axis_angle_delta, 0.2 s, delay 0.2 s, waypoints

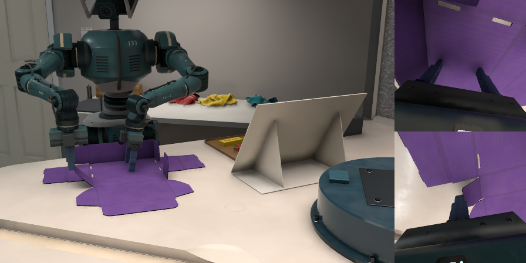R 613 -208 64, 0 0 -100, 0 100 0, 0. L 506 -15 16, 0 -17 -99, 100 1 0, 80. Base. Camera 2005 -180 542, -93 25 -27, 26 96 -1

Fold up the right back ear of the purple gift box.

right position: 0.1 4.1 0.0; rotation: 0.66 0.05 0.75 1.3
left position: 0.0 0.0 -1.0; rotation: -0.27 0.69 -0.68 0.2; gripper: 8.0
base: 0.0 0.0 0.0
